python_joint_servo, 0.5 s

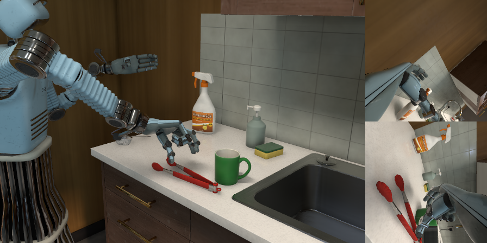R joints 106 68 -127 108 -5 -27 81, 637 -193 83, 46 -39 -80, 70 72 5, 88, tips 16 37 127, 26 141 128, 7 141 128, -10 63 72, -21 61 62. L joints -9 37 42 133 76 -37 71, 443 347 304, 51 -86 4, -84 -51 -16, 108, tips 16 -23 126, 25 -155 127, 7 -155 127, -11 -156 122, -28 -156 103. Torso joints 412. Camera 662 -1261 523, -2 95 -30, 100 2 0
right.servo_j([1.857, 1.187, -2.214, 1.877, -0.082, -0.473, 1.414])
right.gripper.move(0.088)
right.move_thumb(0.016, 0.037, 0.127)
right.move_index(0.026, 0.141, 0.128)
right.move_middle(0.007, 0.141, 0.128)
right.move_ring(-0.010, 0.063, 0.072)
right.move_little(-0.021, 0.061, 0.062)
left.servo_j([-0.157, 0.640, 0.732, 2.318, 1.318, -0.649, 1.235])
left.gripper.move(0.108)
left.move_thumb(0.016, -0.023, 0.126)
left.move_index(0.025, -0.155, 0.127)
left.move_middle(0.007, -0.155, 0.127)
left.move_ring(-0.011, -0.156, 0.122)
left.move_little(-0.028, -0.156, 0.103)
torso.move(0.412)

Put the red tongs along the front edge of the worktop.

right.servo_j([1.850, 1.184, -2.212, 1.859, -0.075, -0.472, 1.414])
right.move_thumb(0.016, 0.037, 0.126)
right.move_ring(-0.010, 0.063, 0.071)
left.servo_j([-0.157, 0.640, 0.732, 2.317, 1.319, -0.649, 1.234])
